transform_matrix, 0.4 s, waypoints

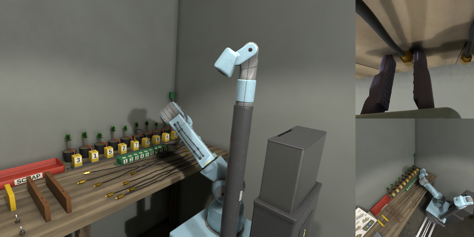R 529 -319 15, -3 -51 -86, 100 -5 0, 24. Base. Camera -342 725 510, 68 -69 -23, -70 -71 5
matrix: 0.044 0.999 -0.030 0.529 0.860 -0.053 -0.507 -0.319 -0.508 -0.004 -0.862 0.015; gripper: 0.024
base: 0.000 0.000 0.000

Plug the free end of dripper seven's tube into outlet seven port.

matrix: 0.044 0.999 -0.030 0.528 0.861 -0.053 -0.506 -0.319 -0.507 -0.004 -0.862 0.015; gripper: 0.000
